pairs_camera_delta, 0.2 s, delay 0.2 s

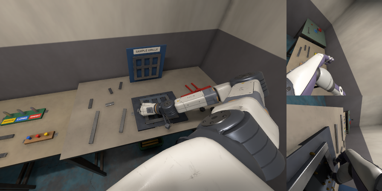R 8 99 738, -17 -1 99, -97 18 -16, 8, tips 15 31 124, 15 63 125, 6 45 63, -10 43 56, -22 42 51. L -459 -50 289, -10 -67 74, 97 -22 -7, 96, tips 15 12 123, 21 -106 124, 4 -106 125, -13 -107 122, -28 -104 102. Base. Head -37 48. Camera 644, 0 -67 -74

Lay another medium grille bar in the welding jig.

R: position x=-7 y=-21 z=-22 grip=+4 thumb thumb_x=+0 thumb_y=-3 thumb_z=+0 index index_x=+0 index_y=+3 index_z=+0 middle middle_x=+0 middle_y=-1 middle_z=+1 ring ring_x=+0 ring_y=-1 ring_z=+0 little little_x=+1 little_y=-1 little_z=+0 | L: position x=+0 y=+0 z=+0 | base forward=+0 left=+0 turn_left=+0.0 | head pan=+0.1 tilt=+0.0
